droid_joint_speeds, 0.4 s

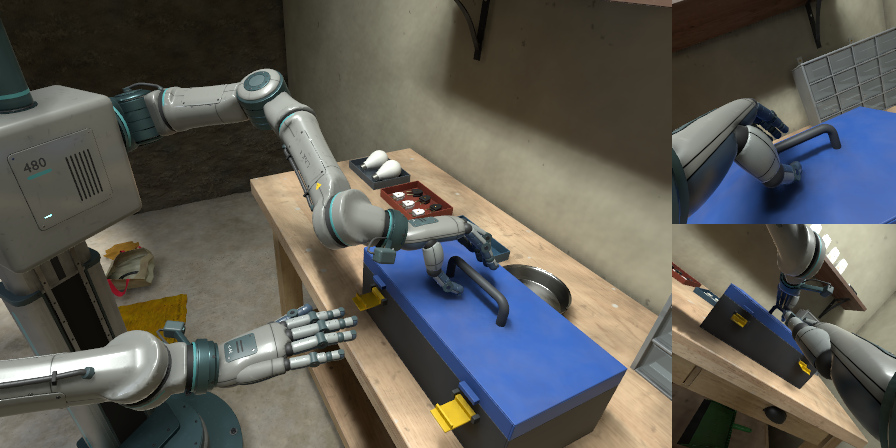R joints 83 50 79 101 11 5 -110, 619 -12 99, 40 45 -80, 53 60 60, 26, tips 56 104 74, 27 140 92, 4 150 97, -17 141 92, -40 121 80. L joints 104 23 61 68 -120 -82 145, 789 209 179, 59 15 -80, -51 -70 -50, 49, tips 15 -16 122, 21 -80 123, 4 -80 123, -13 -80 120, -28 -81 107. Torso joints 753. Camera 866 -337 607, -42 72 -55, 87 50 -1

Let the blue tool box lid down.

[0.01, 0.00, 0.00, 0.00, 0.00, 0.00, 0.00, 0.72, 0.000, 0.000, 0.000, 0.000, 0.000, 0.000, 0.000, 0.000, 0.000, 0.000, 0.000, 0.000, 0.000, 0.000, 0.000, 0.22, 0.27, 0.13, 0.51, 0.15, -0.36, 0.05, 0.16, 0.000, 0.026, 0.000, 0.000, -0.023, -0.002, 0.000, -0.024, 0.000, 0.000, -0.031, 0.000, -0.001, -0.028, -0.010, -0.001]
